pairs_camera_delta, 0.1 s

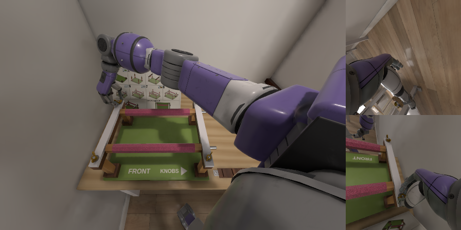R -258 -69 544, 13 53 84, -65 68 -33, 18, tips 15 30 124, 23 63 125, 7 63 126, -10 40 66. L -11 886 355, 92 31 25, 33 -94 -4, 96, tips 15 12 123, 21 -106 124, 4 -106 125, -13 -107 122. Base. Head -40 50. Camera 1326, 0 -65 -76

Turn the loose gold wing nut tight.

R: position x=-2 y=+1 z=-1 rotation rx=+0.0 ry=+15.5 rz=+18.7 grip=-1 thumb thumb_x=+0 thumb_y=+1 thumb_z=+0 index index_x=+0 index_y=-1 index_z=+0 middle middle_x=+0 middle_y=+0 middle_z=+0 ring ring_x=+0 ring_y=+0 ring_z=+0 | L: position x=-1 y=+0 z=+0 rotation rx=+0.0 ry=+0.0 rz=+0.1 | base forward=+0 left=+0 turn_left=+0.0 | head pan=+0.1 tilt=+0.0
